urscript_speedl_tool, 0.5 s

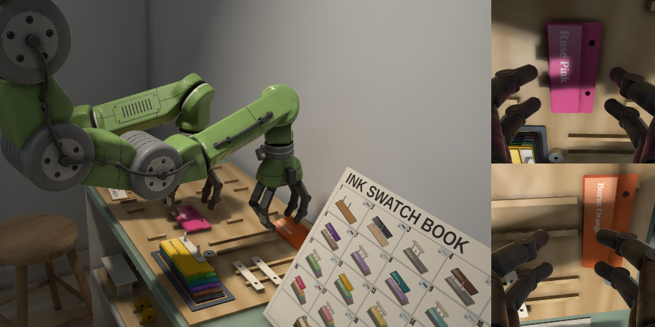R 104 561 1069, 9 99 4, 87 -10 47, 43, tips 19 -30 146, 18 30 147, -18 30 146, -18 -30 146. L -93 573 1139, 0 100 0, 88 0 48, 68, tips 18 42 147, 18 -42 147, -18 -42 147, -18 42 147. Base. Camera 1368, 2 38 93, 100 -5 0

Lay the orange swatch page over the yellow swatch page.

speedl(in_tool([0.004, 0.058, 0.021, -0.05, 0.01, 0.02]), a=5) # right
rq_move(167) # right
set_thumb([0.000, 0.000, 0.000]) # right
set_index([0.000, 0.000, 0.000]) # right
set_middle([0.000, 0.000, 0.000]) # right
set_ring([0.000, 0.000, 0.000]) # right
speedl(in_tool([0.000, 0.000, 0.000, 0.00, 0.00, 0.00]), a=5) # left
rq_move(116) # left
set_thumb([0.000, 0.000, 0.000]) # left
set_index([0.000, 0.000, 0.000]) # left
set_middle([0.000, 0.000, 0.000]) # left
set_ring([0.000, 0.000, 0.000]) # left
set_base([0.000, 0.000, 0.000])
